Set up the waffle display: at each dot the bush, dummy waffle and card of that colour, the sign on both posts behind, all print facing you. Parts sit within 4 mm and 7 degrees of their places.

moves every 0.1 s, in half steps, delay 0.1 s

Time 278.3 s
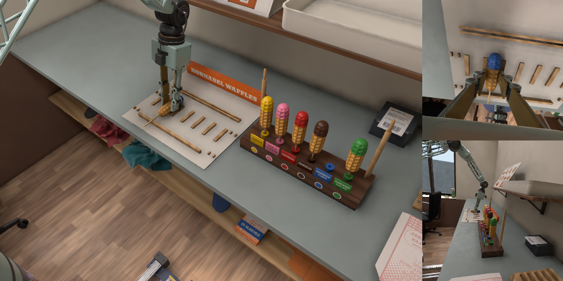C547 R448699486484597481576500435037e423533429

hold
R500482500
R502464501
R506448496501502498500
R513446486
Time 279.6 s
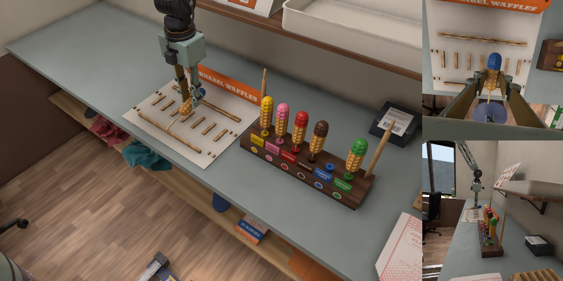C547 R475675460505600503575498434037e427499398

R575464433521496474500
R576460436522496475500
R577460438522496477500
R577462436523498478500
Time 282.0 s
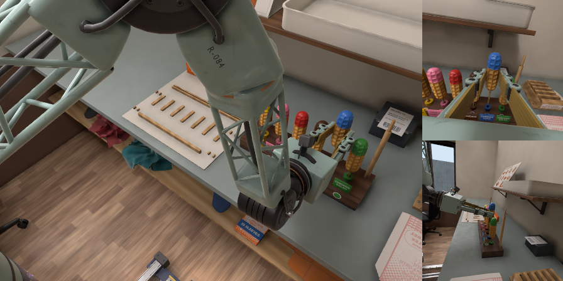C547 R574657396565525572574500433037e490522329

R501520503501502498500
hold
hold
hold
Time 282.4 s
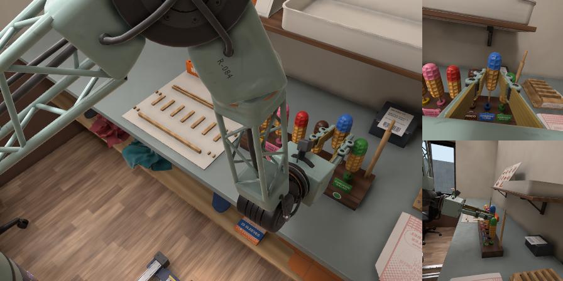C547 R574660396566524572574500432037e491525330

R499508502
R499514502
R500514500
R500510500
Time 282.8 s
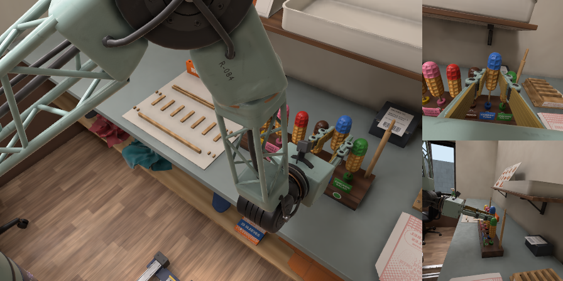C547 R574662396565524572574500433037e492526330

R500508500
R500508500
hold
hold
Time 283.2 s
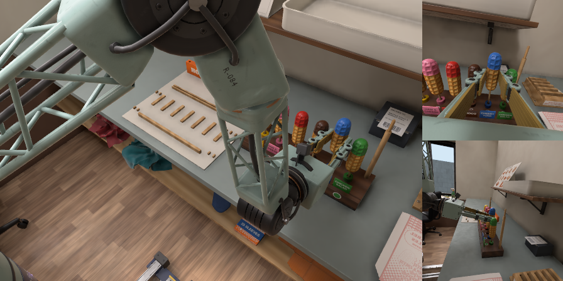C547 R574664396565524572574500433037e493528330

R500500500
hold
R500502500
R500510500
R500520500
R500530500
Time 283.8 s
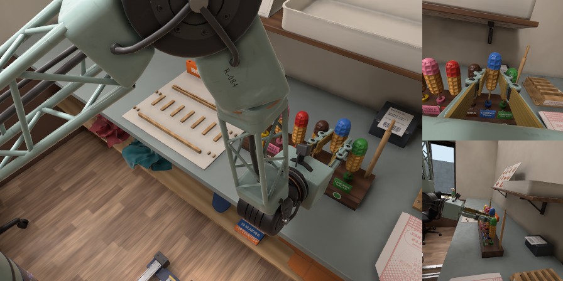C547 R574664396565524572574500433037e494528331

R500534500
R500530500
R500522500
R500516500
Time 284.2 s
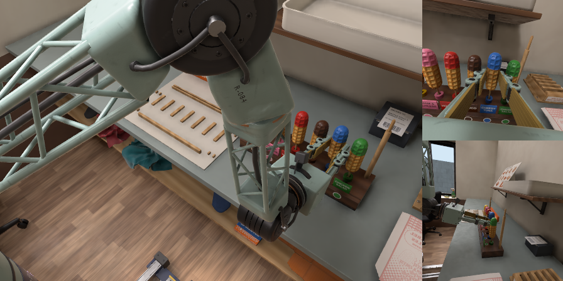C547 R574671396565524572574500433037e497536331

R500512500
R500506500
R500502500
hold
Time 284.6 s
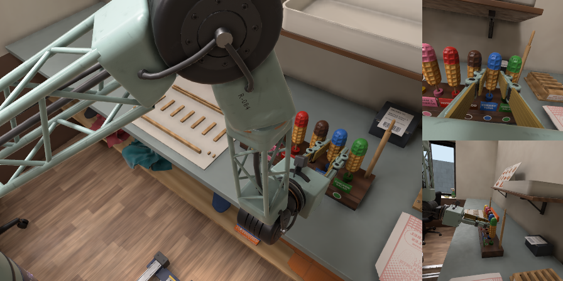C547 R574674396565524572574500433037e498537331

hold
R500500500500500500510
R500500500500500500504
hold
hold
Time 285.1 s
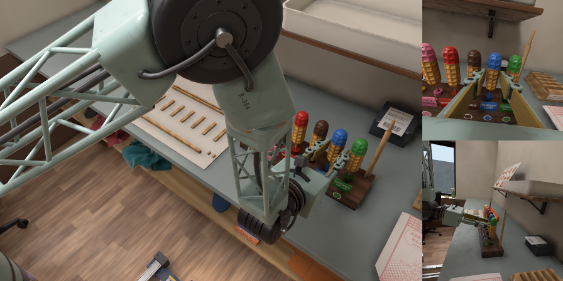C547 R574674396565524572574500433041e498537331

hold
hold
R485492484
R470482469499500502500
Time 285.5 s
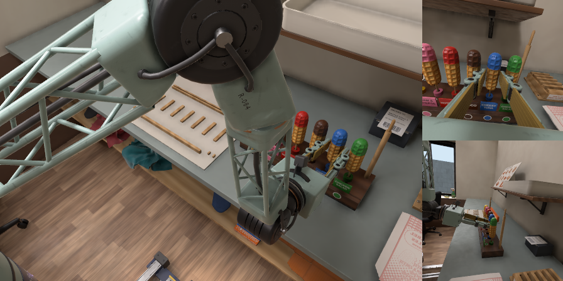C547 R574674396565524572574500433041e498537331

R455468460499502506500
R441462466498502514500
R425452490496500524500
R419448518492498532500
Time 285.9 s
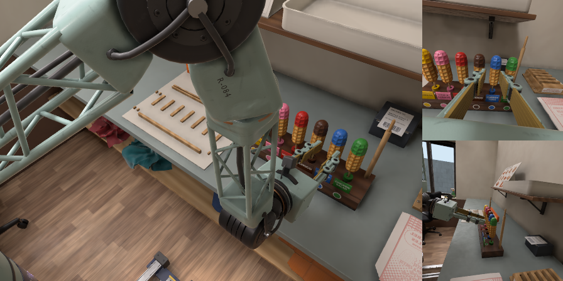C547 R560665389564531570572506431041e490522327

R423450544491498535500
R432452557490500537500
R439456571485502537500
R442458579483504536500
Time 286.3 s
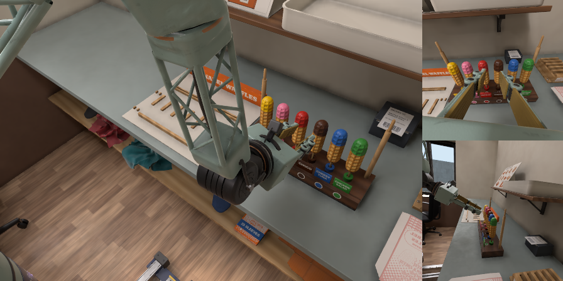C547 R545655401554551567568520430041e470498335

R445462587480506535500
R448468590479508532500
R449474593479512528500
R449482593478516523500
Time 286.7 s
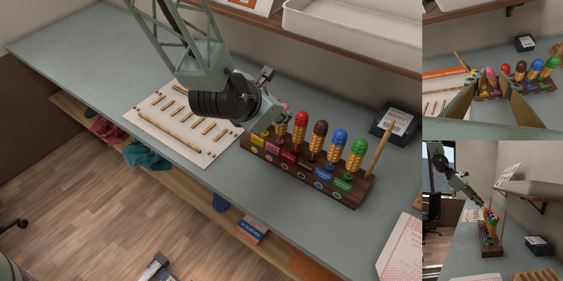C547 R534648420544571556558525422041e448484349

R450492589478518519500
R455500585477518516500
R467502568482516511500
R476504548489512506500
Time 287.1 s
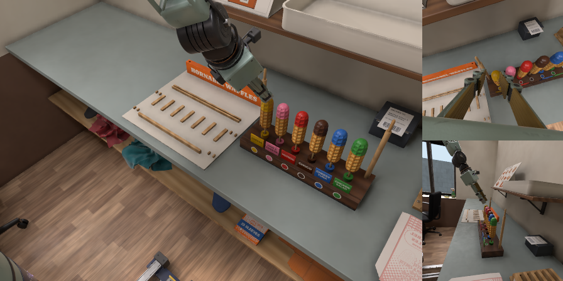C547 R526647437541582540545520413041e438482361

R481506533493508506500
R484506530494508504500
R484506530493508501500
R485506533493510501500
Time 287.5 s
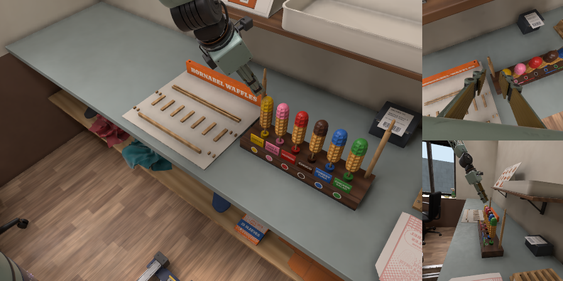C547 R522648444541586531538515409041e433483369

R474516547487516500500
R463522571480524500500
R457528584477530496500
R456532581479532493500
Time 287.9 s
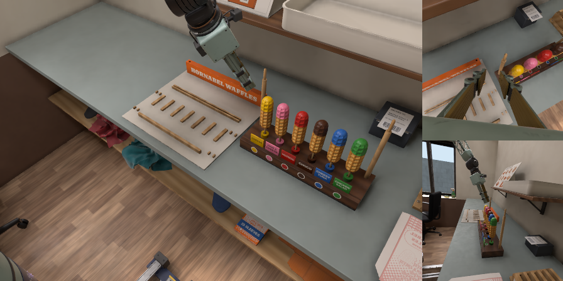C547 R515653459543589513522503402041e427490387

R458534578482532487500
R462536573483530484500
R464536569487530481500
R466536566488530479500
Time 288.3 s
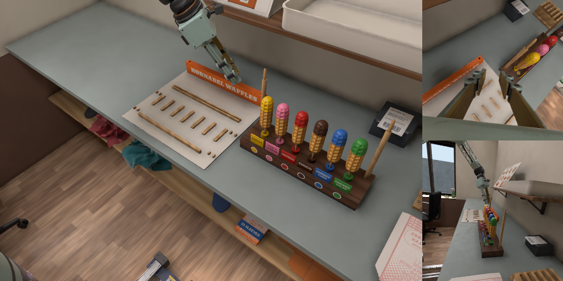C547 R506660474552585490498490401041e420506410

R466538564490528478500
R468538560492528474500
R472538557495526473500
R472538557495526472500
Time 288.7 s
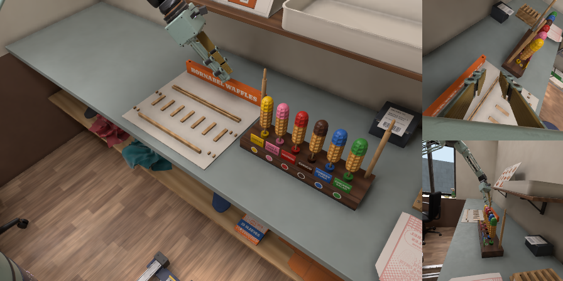C547 R500667486559576474477485404041e414521426

R476536553498524471500
R477536551501524470500
R479536550503524469500
R481538551505522469500
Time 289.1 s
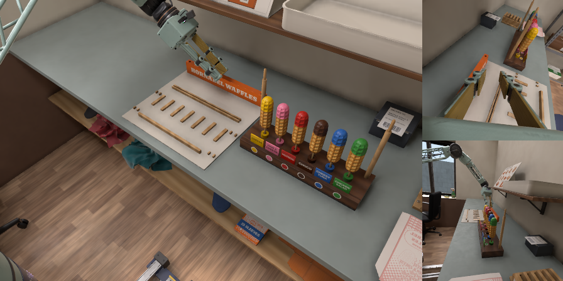C547 R494675499567562459453492412041e406550445

R484540554508520468500
R486540560511520470500
R496542562515516472500
R510538560516514474500
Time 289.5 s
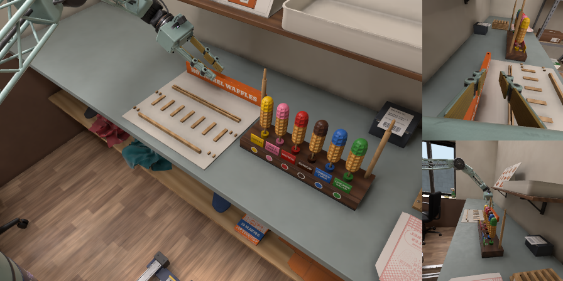C547 R491683512571552452439509421041e402578455

R518530543515508482500
R520524523509504489500
R517510506
R509508504
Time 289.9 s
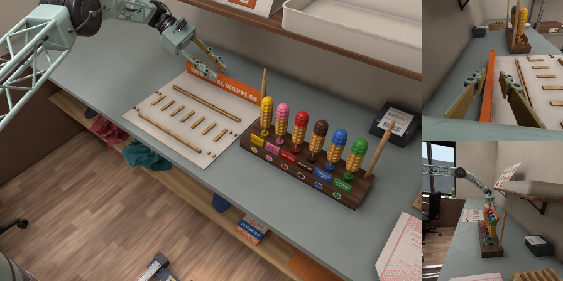C547 R494687517572549450435520426041e402593458

hold
hold
R505518502
R508534506
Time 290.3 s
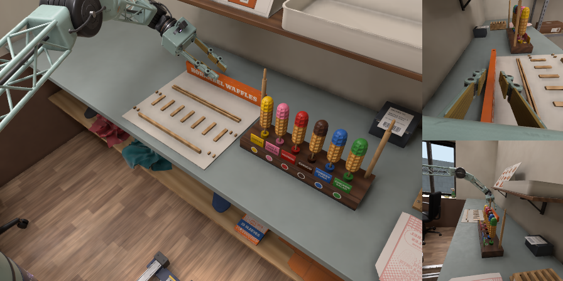C547 R495689518573549452437521426041e403595458

R509546509
R506540507
R505532504501498498500
R503520503
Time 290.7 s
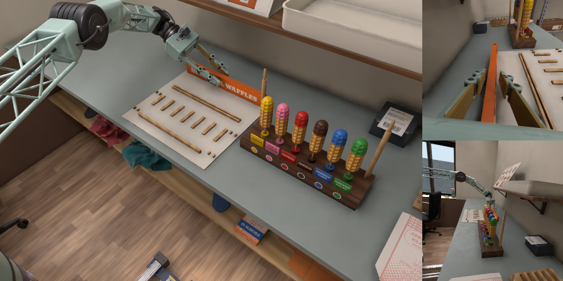C547 R496697519572549451436520426041e403605458

R501508503
R501504503
hold
hold
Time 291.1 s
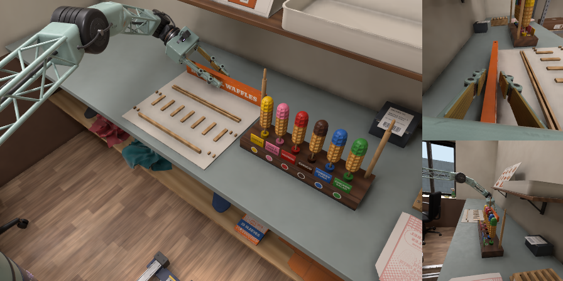C547 R496699520573549452437521425041e403607458

hold
R500500500500500500460
hold
hold
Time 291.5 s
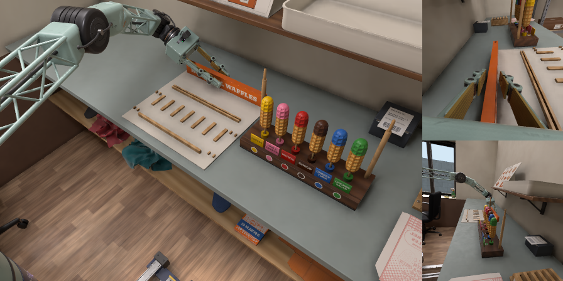C547 R496699520573549452437521425034e403607458

hold
hold
hold
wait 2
R497484497
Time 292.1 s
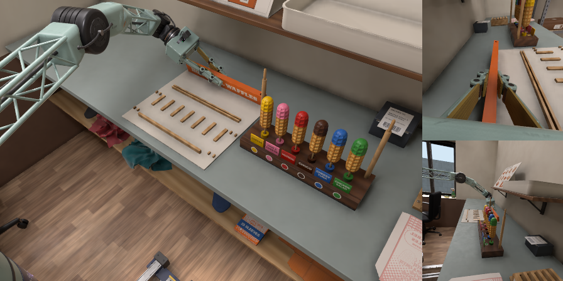C547 R496699520573549452437521425021e403607458

R498468490
R503452470
R512448450
R518442431
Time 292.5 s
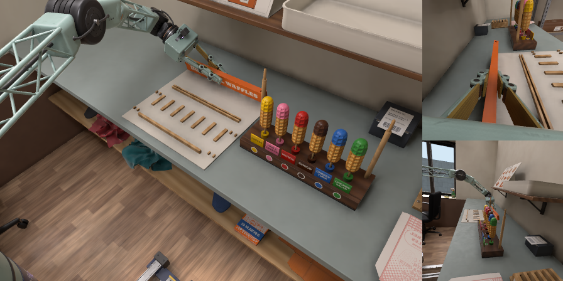C547 R497692515574547453438522424021e404589457

R525440421
R531438417
R534434421
R533428427
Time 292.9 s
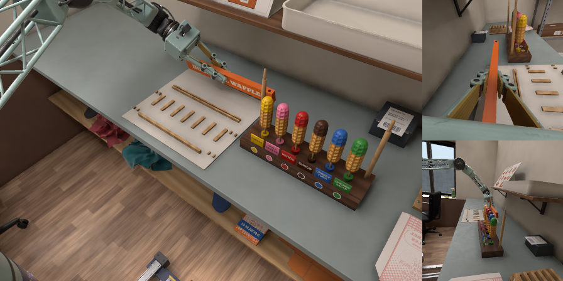C547 R502679499575548454439522424021e409562449

R535424433
R538422436
R540418441497504503500
R545418446493504506500
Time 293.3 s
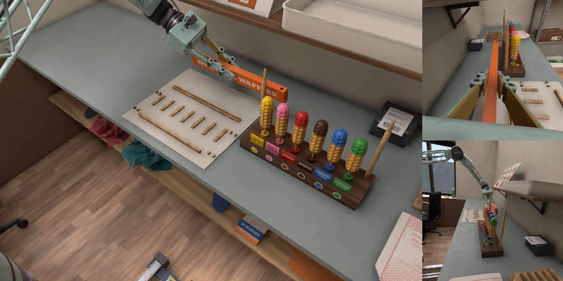C547 R509663484574549453438521424021e413543439

R546418448493504506500
R550420448492502503500
R553422447492502503500
R558428445492502503500
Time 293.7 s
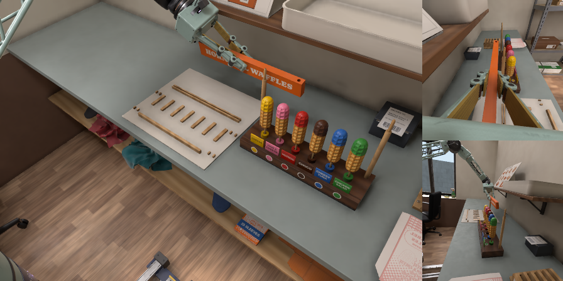C547 R519646473571550451437515424021e419530429

R561432444492502503500
R562438440493500501500
R564446437494500504500
R566456433494500504500
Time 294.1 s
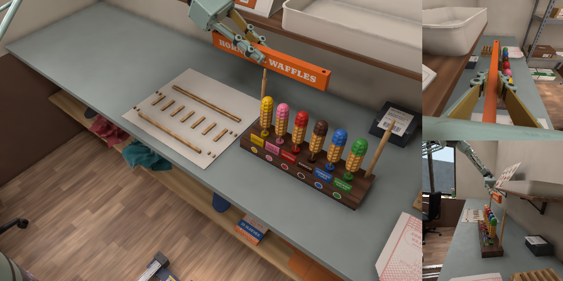C547 R532632460569550448436510424021e426520419

R570466429492500503500
R571478427493500501500
R570488424495500502500
R568498423494500504500
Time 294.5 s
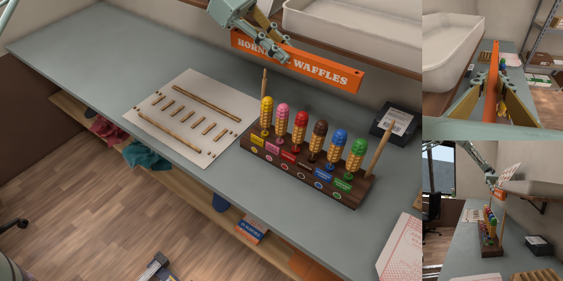C547 R547626444568550446436504423021e434516410

R564504426494500504500
R558508436
R546510448498500499500
R528512467
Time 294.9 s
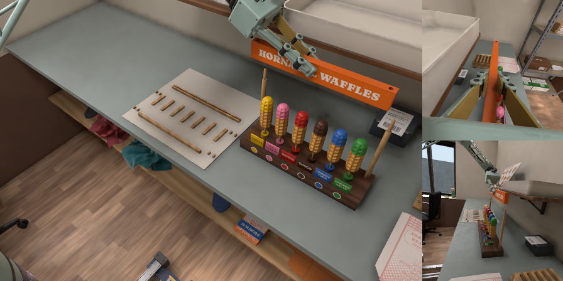C547 R559627430566550444436500423021e441515404

R515514482
R505508494
hold
hold
